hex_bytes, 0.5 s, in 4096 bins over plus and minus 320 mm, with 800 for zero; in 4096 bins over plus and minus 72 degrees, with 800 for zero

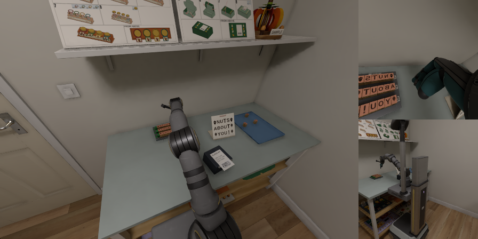R -27 524 701, -23 97 11, 43 0 90, 0, tips 18 37 68, 15 40 105, 5 36 63. Base. Camera 676, 0 62 79, 100 0 0

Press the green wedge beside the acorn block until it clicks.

8077FC803800800800FFF8027FE8247F982780C801802815800800800
